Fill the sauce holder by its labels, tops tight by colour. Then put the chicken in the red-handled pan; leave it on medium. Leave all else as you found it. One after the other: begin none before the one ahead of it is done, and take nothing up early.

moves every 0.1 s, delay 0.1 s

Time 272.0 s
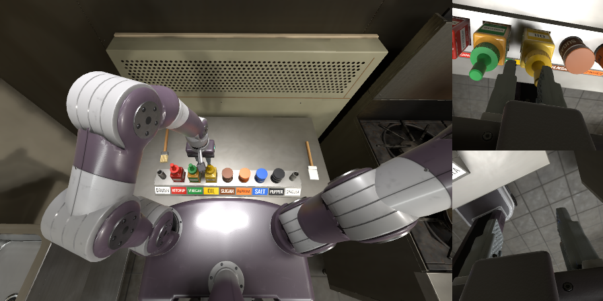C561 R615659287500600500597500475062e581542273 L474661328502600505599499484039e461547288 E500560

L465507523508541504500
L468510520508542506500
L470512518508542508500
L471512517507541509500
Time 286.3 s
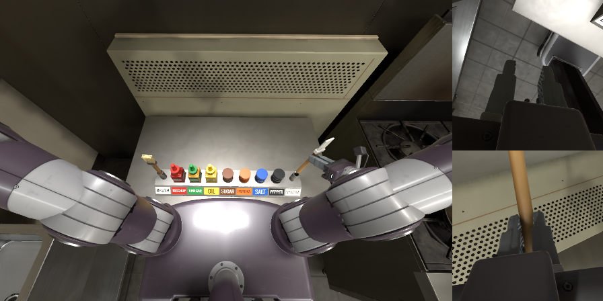C561 R581650323455551573412488454014e592554274 L387658285500600500596500526027e422543272 E500560

R491499491508488490500
R496500496504494495500
hold
hold
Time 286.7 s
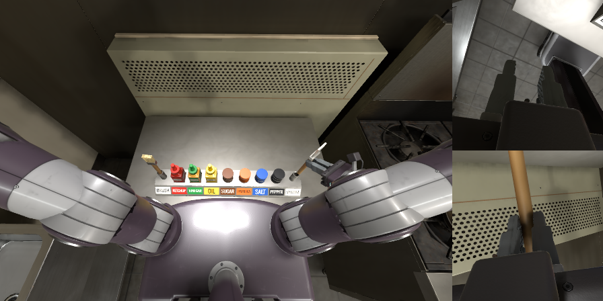C561 R579650320451550571417500444014e592555273 L387658285500600500596500526027e422543272 E500560

R500499500
hold
R499503500
R499509501
R499513502501500501500
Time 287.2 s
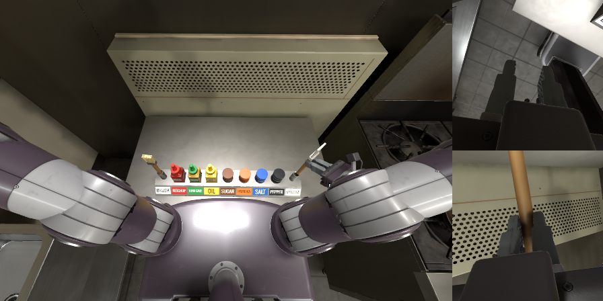C561 R578653321451550572417500444014e593556273 L387658285500600500596500526027e422543272 E500560

R499514501
R500517500
R500521500
R500524500
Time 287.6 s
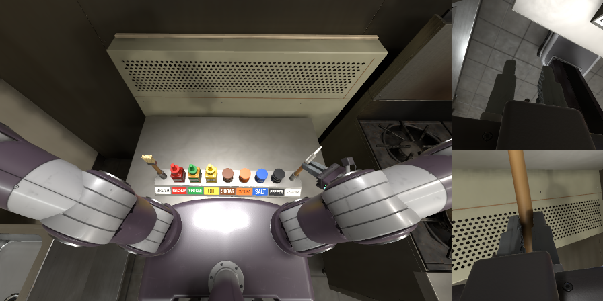C561 R578662321450549572418499443014e593565274 L387658285500600500596500526027e422543272 E500560

R500524499499500499500
R500521499
R500515500
R500508500
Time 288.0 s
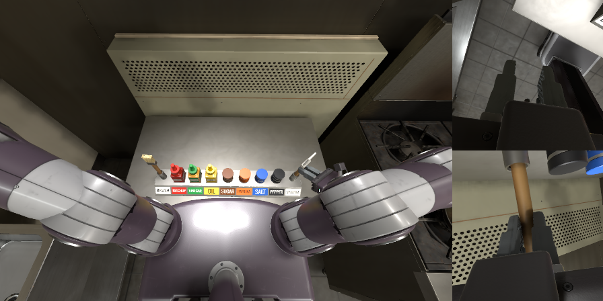C561 R578669321450549572418499443014e593574274 L387658285500600500596500526027e422543272 E500560

hold
hold
hold
R500501500500500500513
hold
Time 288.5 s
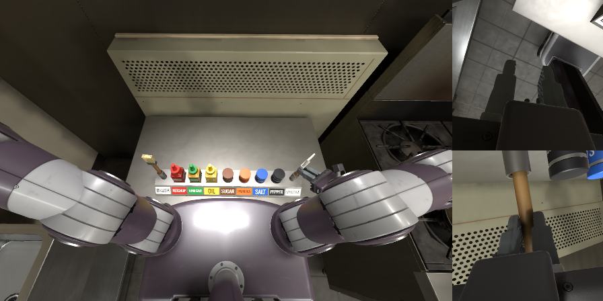C561 R578670321451549572418500443016e593575273 L387658285500600500596500526027e423543272 E500560

R501500500
R501498499
R504495494
R509491489500501500500
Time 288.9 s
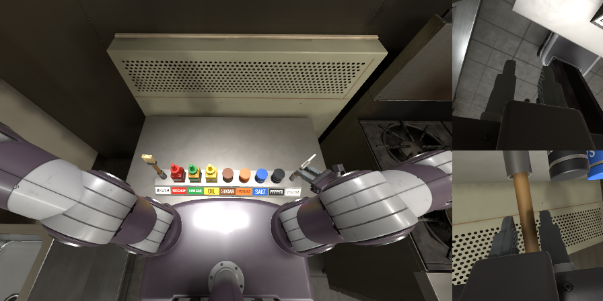C561 R578670320451549572418500443027e592574272 L387658285500600500596500526027e422543272 E500560

R514489488500507499500
R519488491500515500500
R524489498497526508500
R526490503494534516500
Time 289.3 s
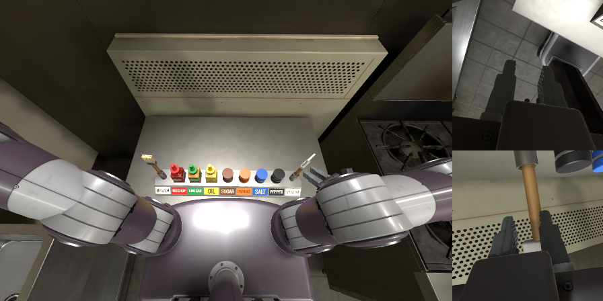C561 R586665317463549579409498458027e590570266 L387658285500600500596500526027e422543272 E500560

R526490503494538518500
R525491501496539518500
R523492498497540517500
R521493495496540517500e486482504 Le501500500
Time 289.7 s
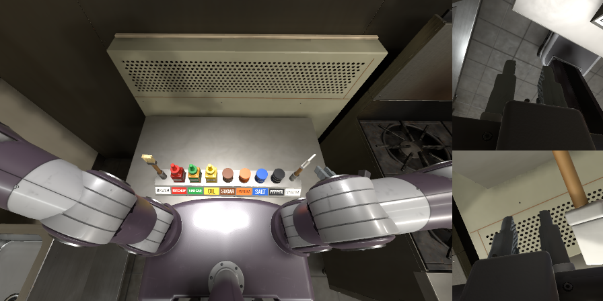C561 R597661317498550586406470516027e584564264 L387658285500600500596500526027e422543272 E500560

R519494492497540518500e492479509 Le502500500
R518495490497540518500
R517496489498539518500
R514497487499539519500
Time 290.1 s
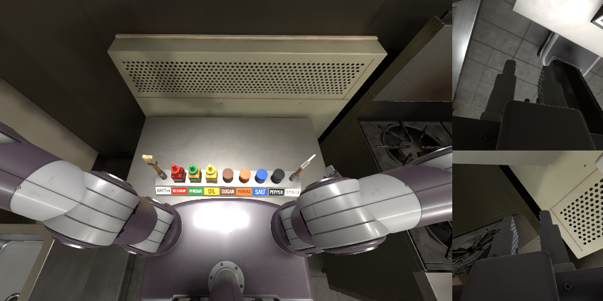C561 R606660314533559573443451566027e577556269 L387659285500600500596500526027e423544272 E500560

R512497486500539521500
R511498485501538521500
R510498485502538521500
R508499485503538522500
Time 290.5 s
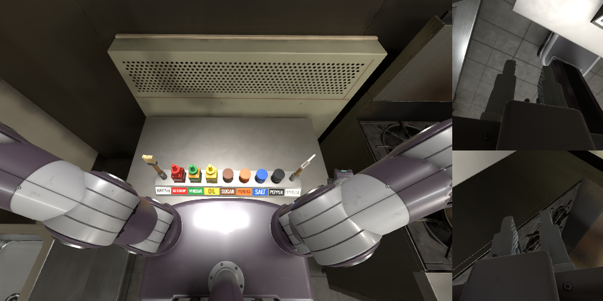C561 R611658306549574545514442580027e569548271 L387659285500600500596500526027e423544272 E500560

R507499485504537523500
R506500485505537523500
R505500485504537523500
R504500485503535523500
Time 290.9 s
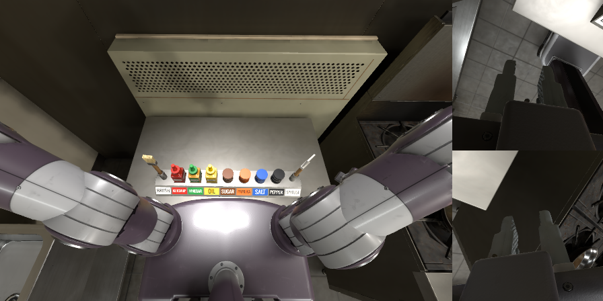C561 R613658300542587527567450555027e568543271 L387659285500600500596500526027e423544272 E500560

R503500487502528518500
R503500490500520513500
R503500491499517511500
R502501491499517511500
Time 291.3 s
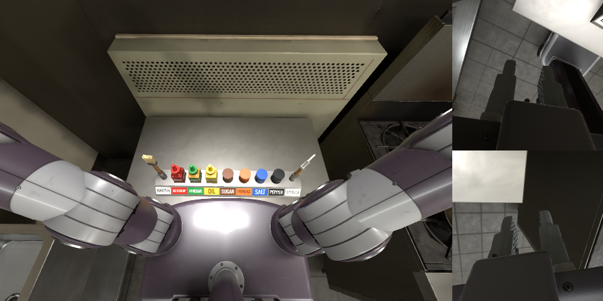C561 R614658295527595515593470522027e572541272 L387659285500600500596500526027e423544272 E500560

R502502487497522514500
R502501483495528518500
R502500484495526516500
R502499488496518511500
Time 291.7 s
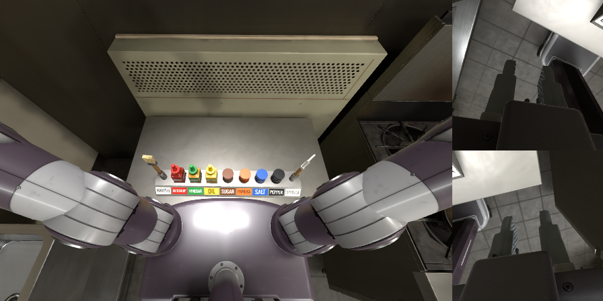C561 R615659288505600502598495483027e579542272 L387659285500600500596500526027e423544272 E500560

R501499493498509506500
R500500498499503502500
R500500500
hold
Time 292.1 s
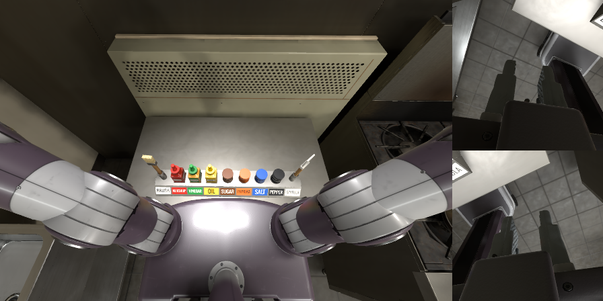C561 R615659287500600500597500475027e581543272 L387659285500600500596500526027e423544272 E500560

hold
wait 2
R500500501
hold
hold
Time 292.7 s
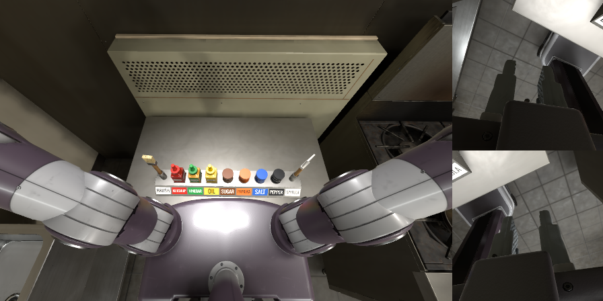C561 R615659287500600500597500475027e581543272 L387659285500600500596500526027e423544272 E500560

hold
B498499500
B495496500
B490493500
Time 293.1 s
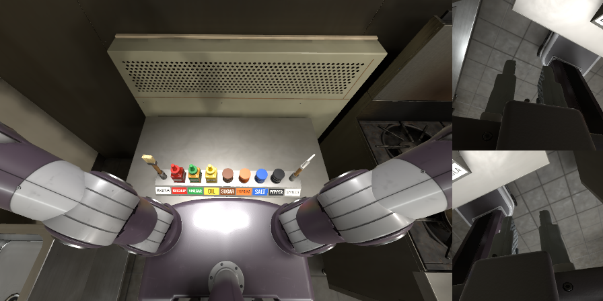C561 R616659287500600500597500475027e581543272 L387659285500600500596500526027e423544271 E500560

B484489500
B479485500
B474482500
B470480499
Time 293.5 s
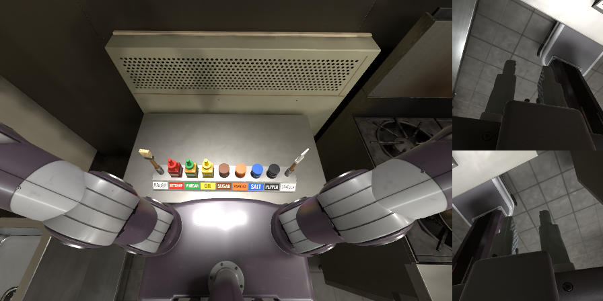C561 R615659287500600500597500475027e580543273 L387659285500600500596500526027e422544273 E500560

B466477499
B462474500
B458471500
B454468499
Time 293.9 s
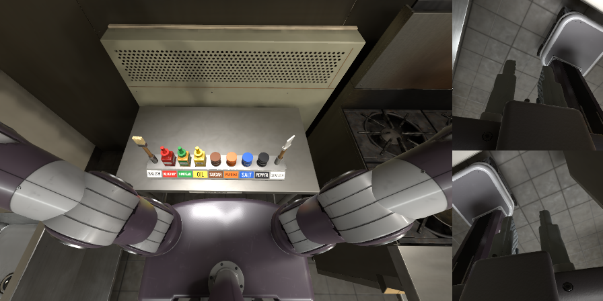C561 R616659287500600500597500475027e579543274 L387659285500600500596500526027e421544273 E500560

B451466499
B449465500
B446463500
B444462499
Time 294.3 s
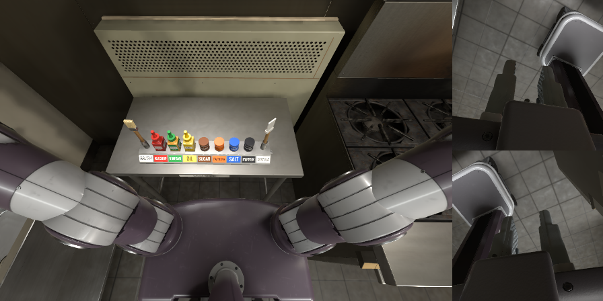C561 R615659287500600500597500475027e579543275 L387659285500600500596500526027e421544274 E500560

B443461499
B442460499
B441459499
B440459499
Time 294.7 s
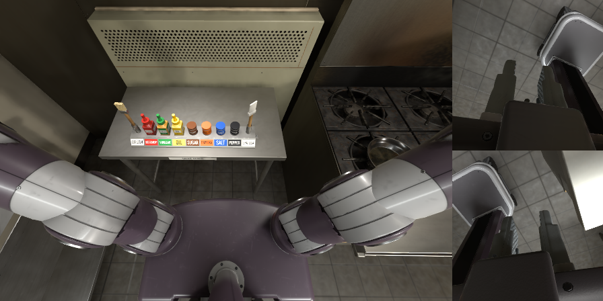C561 R615659287500600500597500475027e581543272 L387659285500600500596500526027e423544272 E500560

B440459500
B442460500
B443461499
B444462499
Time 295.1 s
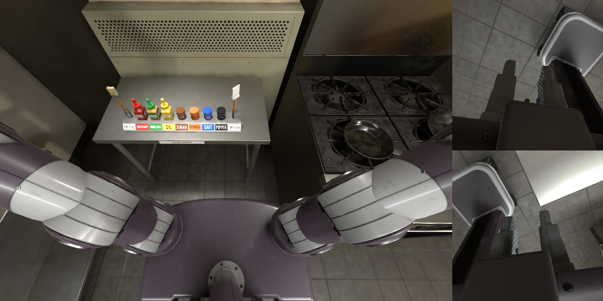C561 R615659287500600500597500475027e578543276 L387659285500600500596500526027e420544275 E500560

B446463500
B448464500
B451466499
B454468499
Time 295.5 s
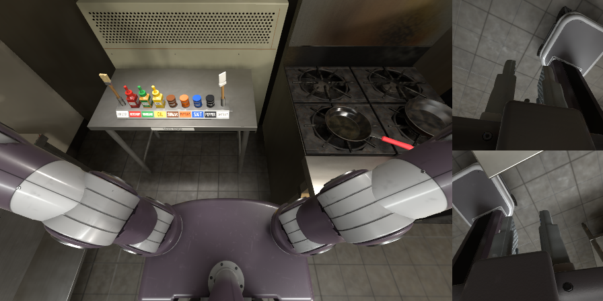C561 R615659287500600500597500475027e578543276 L386659285499600500596500526027e421544275 E500560

B457471499
B461473500
B466476500
B470479500
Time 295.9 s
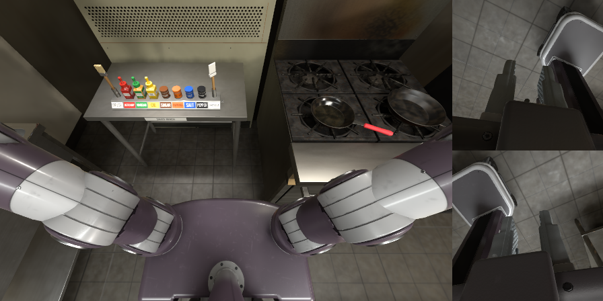C561 R615659287500600500597500475027e580543273 L387659285499600500596500526027e422544272 E500560

B474482499
B478485499
B483489500
B488492500
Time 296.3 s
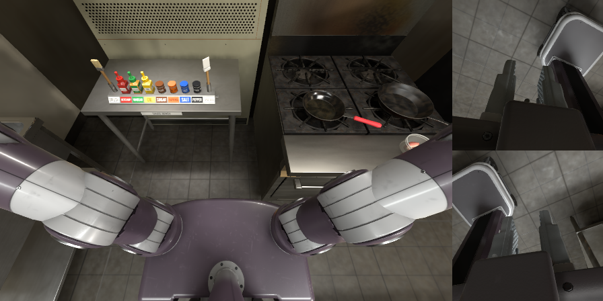C561 R615659287500600500597500475027e580543274 L386659285499600500596500526027e422544273 E500560

B494496500
B498497500
B501493500
B503483500
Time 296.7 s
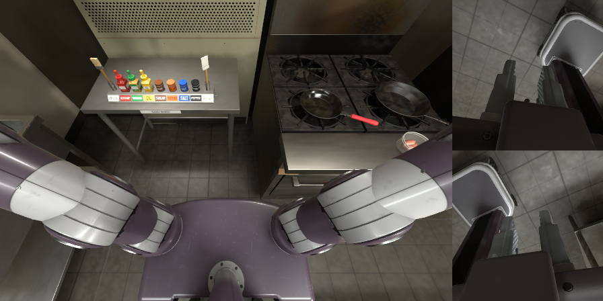C561 R616658287500600500597500475027e581543272 L387660285500600500596500526027e424544272 E500560

B504473500
B504464499
B505456499
B507448499
